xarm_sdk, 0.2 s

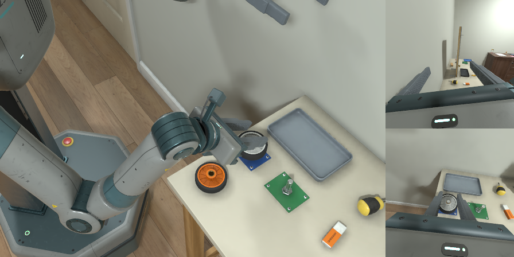R 648 -82 885, 56 56 -61, 71 -70 0, 45. L 707 64 1129, 78 -63 -9, -61 -78 18, 128. Camera 614 -619 1619, -12 58 -81, 98 18 -1
right.set_servo_cartesian([648.0, -81.7, 885.1, 179.8, -52.2, 45.4])
right.set_gripper_position(300)
left.set_servo_cartesian([707.3, 64.4, 1129.4, 117.1, -78.6, 24.4])
left.set_gripper_position(850)

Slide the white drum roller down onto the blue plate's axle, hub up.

right.set_servo_cartesian([627.3, -101.4, 932.0, 179.8, -52.2, 45.5])
right.set_gripper_position(519)
left.set_servo_cartesian([707.2, 64.4, 1129.3, 117.1, -78.7, 24.4])
